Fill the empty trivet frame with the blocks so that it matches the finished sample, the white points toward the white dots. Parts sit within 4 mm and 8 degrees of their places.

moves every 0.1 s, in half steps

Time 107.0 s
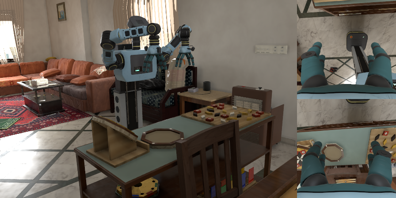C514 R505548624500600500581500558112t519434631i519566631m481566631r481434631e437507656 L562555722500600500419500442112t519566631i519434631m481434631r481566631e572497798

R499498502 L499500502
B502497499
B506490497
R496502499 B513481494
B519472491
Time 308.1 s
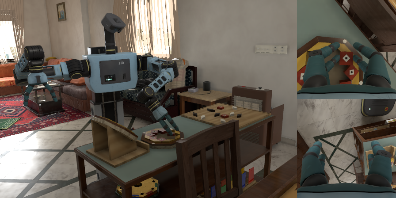C514 R368571546500600500589500546112t519434631i519566631m481566631r481434631e327549602 L523615547558577473490474404031t519523631i519477631m481476632r481523631e527551626

L503512505
L502516504m500508497
L502518504
L502516504m500508497
L501510502
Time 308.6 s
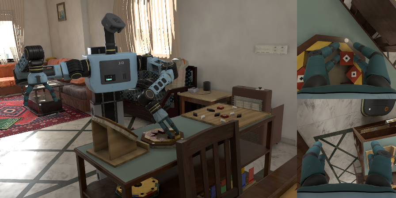C514 R368571546500600500589500546112t519434631i519566631m481566631r481434631e327549602 L523618547558577474491474404031t519523631i519477631m481477631r481524631e527553626

Lm500508498r500492498
L501502502
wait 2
L502500504501500497500t500507500i500493500m500500499r500499499
Lm500499499r500501498
L501500502m500498500r500502499
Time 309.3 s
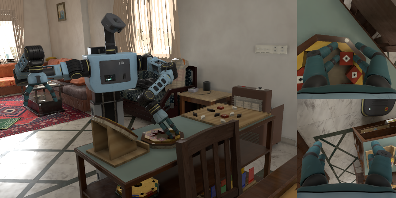C514 R368571546500600500589500546112t519434631i519566631m481566631r481434631e327549602 L524619547559577474491474404041t519529631i519472631m481475630r481525630e526553626

L500498500m500498500r500502499
L498498496m500497500r500503500
L499496494m500497500r500504501
L500496491m500496501
L500496491
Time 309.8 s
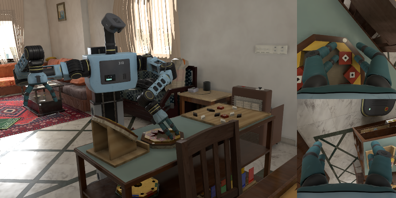C514 R368571546500600500589500546112t519434631i519566631m481566631r481434631e327549602 L523618546559577474491475404044t519530631i519470631m481472630r481529631e525553625

hold
hold
L502496504
L503492505
L503478505
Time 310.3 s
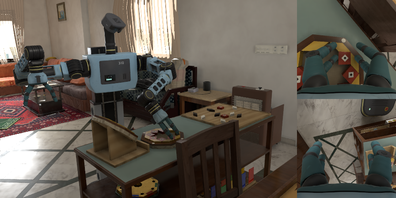C514 R368571546500600500589500546112t519434631i519566631m481566631r481434631e327549602 L523618545559577474491475404044t519530631i519470631m481470631r481529631e524553625

L503464507
L525456524500508500500
L551456547503516501500
L575468569506522499500e599460568
Re501498497 L589480584508524498500e600464585
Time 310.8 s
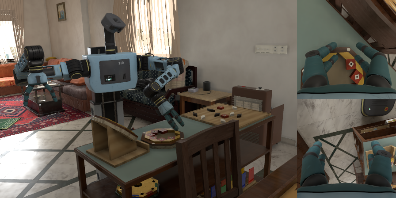C514 R368571546500600500589500546112t519434631i519566631m481566631r481434631e327549602 L530610551557577470483476405044t519530631i519470631m481470631r481529631e536547632

L597492591508526498500
L597496593509526500500
L598498595510526498500
L598500595510526498500
L598500595510528498500
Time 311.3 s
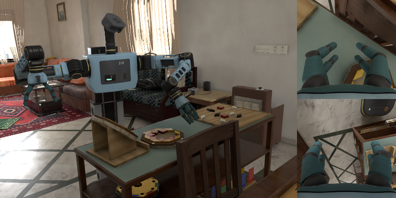C514 R368571546500600500589500546112t519434631i519566631m481566631r481434631e327549602 L553609572551578463462482409044t519530631i519470631m481470631r481529631e555542656

L598500595510528498500
L596500594507530497500e531498629
L596500594507530497500
L596500594506530495500
L594500595506530495500
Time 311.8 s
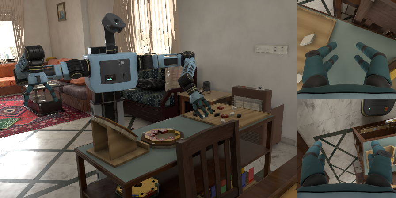C514 R368571546500600500589500546112t519434631i519566631m481566631r481434631e327549602 L572609590544579458443488418044t519530631i519470631m481470631r481530631e562543686

L594502595506530495500
L595502597506530495500
L595502597506530493500
L592502596506532493500
L592504596506532493500
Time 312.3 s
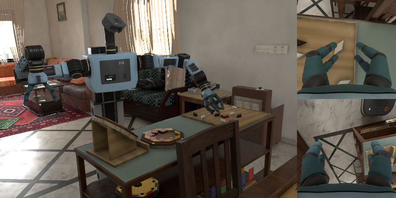C514 R368571547500600500589500546112t519434631i519566631m481566631r481434631e327549602 L595610613536579451424495435044t519530631i519470631m481470631r481530631e557547710

L592506596506532493500
L588512591506532493500e476516542
L577520583504530494500
L555528560502524495500
L533534537
